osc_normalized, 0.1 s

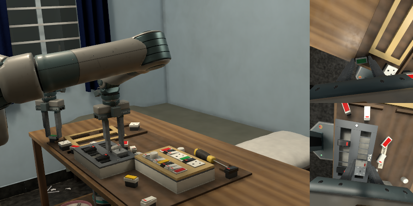R 509 -20 76, 0 1 -100, 100 -1 0, 44. L 408 393 44, 0 0 -100, 53 -85 0, 53. Base. Camera -80 -1215 544, 53 81 -23, 83 -56 -6

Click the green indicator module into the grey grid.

[-0.003, 0.000, -0.026, 0.000, 0.000, 0.000, 0.45, -0.004, 0.000, 0.002, 0.000, 0.000, 0.000, 0.46, 0.000, 0.000, 0.000]
